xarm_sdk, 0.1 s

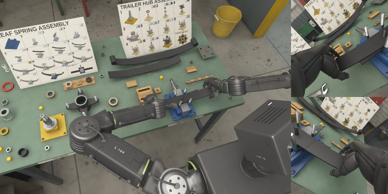R 453 -165 79, -2 14 -99, 100 0 -2, 38, tips 13 4 105, 13 74 105, 6 37 61, -8 34 53, -18 33 47. L 452 118 81, -2 -14 -99, -100 0 2, 38, tips 12 -5 105, 12 -74 106, 5 -37 61, -8 -34 52, -18 -33 48. Base. Camera 41 324 988, 45 -17 -88, -30 -95 3
right.set_servo_cartesian([453.1, -164.6, 79.3, -178.8, -8.3, 90.1])
right.set_gripper_position(404)
right.move_thumb(12.6, 4.4, 104.8)
right.move_index(12.7, 73.6, 105.4)
right.move_middle(5.6, 37.1, 60.6)
right.move_ring(-8.2, 33.7, 53.0)
right.move_little(-18.2, 33.2, 47.0)
left.set_servo_cartesian([452.0, 118.5, 80.7, 178.8, -7.9, -89.7])
left.set_gripper_position(400)
left.move_thumb(12.3, -4.6, 104.7)
left.move_index(12.2, -73.7, 105.6)
left.move_middle(5.5, -36.5, 61.1)
left.move_ring(-8.4, -33.9, 52.1)
left.move_little(-18.3, -32.6, 48.1)
base.move(0.0, 0.0, 0.0)

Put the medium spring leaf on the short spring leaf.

right.set_servo_cartesian([453.1, -164.7, 79.4, -178.8, -8.3, 90.2])
right.set_gripper_position(399)
right.move_thumb(12.7, 5.0, 104.7)
right.move_index(12.9, 73.7, 105.3)
right.move_middle(5.6, 37.1, 61.3)
right.move_ring(-8.2, 33.7, 54.5)
right.move_little(-17.2, 32.5, 49.1)
left.set_servo_cartesian([452.0, 118.4, 80.8, 178.8, -7.9, -89.7])
left.set_gripper_position(404)
left.move_thumb(12.4, -4.2, 104.7)
left.move_index(12.2, -74.6, 105.5)
left.move_middle(5.5, -36.7, 61.7)
left.move_ring(-8.4, -33.9, 55.1)
left.move_little(-17.4, -32.6, 49.7)
base.move(0.0, 0.1, 0.0)
